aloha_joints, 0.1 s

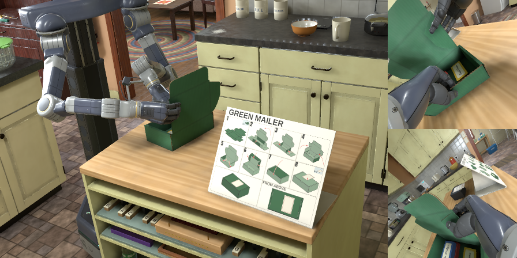R joints 37 53 -59 64 109 -44 14, 646 -67 180, -5 96 -26, 100 5 -1, 3, tips 16 35 123, 20 53 125, 5 53 125, -12 54 120, -29 51 110. L joints 2 30 -50 99 -8 -88 46, 490 -11 57, 12 -1 -99, -99 4 -12, 0, tips 16 -40 124, 21 -53 125, 3 -52 125, -13 -51 122, -28 -51 109. Torso joints 602. Base. Camera 1872 -1029 885, -68 57 -46, 68 73 -9
[0.037, 0.526, -0.881, 1.735, -0.145, -1.543, 0.810, 0.00, 0.016, -0.040, 0.124, 0.021, -0.053, 0.125, 0.003, -0.052, 0.125, -0.013, -0.051, 0.122, -0.028, -0.051, 0.109, 0.638, 0.931, -1.037, 1.116, 1.909, -0.771, 0.238, 0.03, 0.016, 0.035, 0.123, 0.020, 0.053, 0.125, 0.005, 0.053, 0.125, -0.012, 0.054, 0.120, -0.029, 0.051, 0.110, 0.602, 0.000, 0.000, 0.000]

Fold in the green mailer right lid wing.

[0.033, 0.524, -0.878, 1.733, -0.146, -1.554, 0.818, 0.00, 0.016, -0.038, 0.124, 0.021, -0.055, 0.125, 0.002, -0.054, 0.125, -0.013, -0.054, 0.121, -0.029, -0.053, 0.109, 0.659, 0.929, -1.040, 1.133, 1.903, -0.779, 0.249, 0.06, 0.016, 0.033, 0.123, 0.020, 0.056, 0.125, 0.004, 0.056, 0.125, -0.012, 0.058, 0.120, -0.029, 0.054, 0.110, 0.601, 0.000, 0.000, 0.000]
